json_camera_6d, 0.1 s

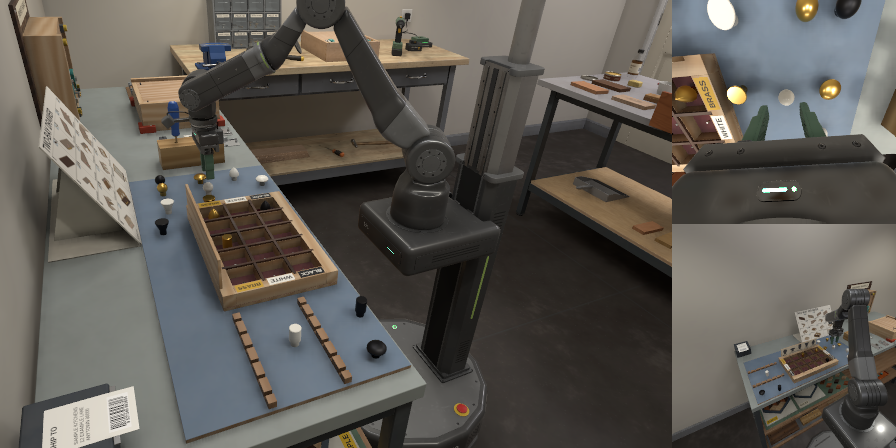R -344 -143 1307, -5 85 52, -42 -49 76, 44. Base. Camera 660, 6 -85 -52
{"arm": {"position": [-0.344, -0.143, 1.307], "rotation": [-0.904, 0.178, -0.389, -0.424, -0.488, 0.763], "gripper": 0.044}, "base": [0.000, 0.000, 0.000]}

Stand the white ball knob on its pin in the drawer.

{"arm": {"position": [-0.349, -0.145, 1.309], "rotation": [-0.904, 0.174, -0.390, -0.423, -0.493, 0.761], "gripper": 0.044}, "base": [0.000, 0.000, 0.000]}
